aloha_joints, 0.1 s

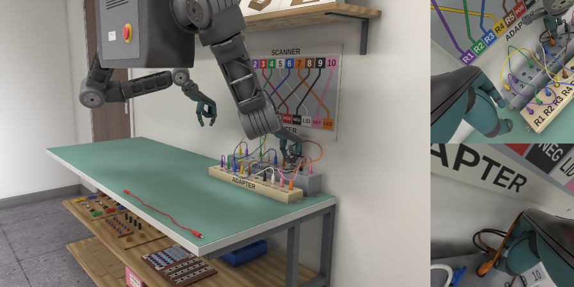R joints 24 7 -48 79 -18 -86 84, 551 -87 103, 5 -4 -100, 78 -62 7, 0, tips 14 35 124, 16 58 126, 6 44 69, -10 40 61. L joints -18 41 -10 138 22 -70 23, 377 225 225, 0 0 -100, -97 25 0, 12, tips 15 -28 124, 15 -66 125, 6 -43 74, -10 -40 66. Torso joints 527. Base. Camera -510 -971 444, 60 77 -20, 79 -61 0
[-0.316, 0.721, -0.174, 2.408, 0.384, -1.227, 0.398, 0.12, 0.015, -0.028, 0.124, 0.015, -0.066, 0.125, 0.006, -0.043, 0.074, -0.010, -0.040, 0.066, 0.423, 0.125, -0.842, 1.385, -0.316, -1.506, 1.470, 0.00, 0.014, 0.035, 0.124, 0.016, 0.058, 0.126, 0.006, 0.044, 0.069, -0.010, 0.040, 0.061, 0.527, 0.000, 0.000, 0.000]

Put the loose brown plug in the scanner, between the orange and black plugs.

[-0.317, 0.721, -0.173, 2.408, 0.384, -1.227, 0.398, 0.12, 0.015, -0.028, 0.124, 0.015, -0.066, 0.125, 0.006, -0.043, 0.074, -0.010, -0.041, 0.066, 0.430, 0.140, -0.837, 1.426, -0.291, -1.531, 1.444, 0.00, 0.016, 0.042, 0.123, 0.017, 0.052, 0.124, 0.006, 0.044, 0.067, -0.010, 0.041, 0.058, 0.527, 0.000, 0.000, 0.000]
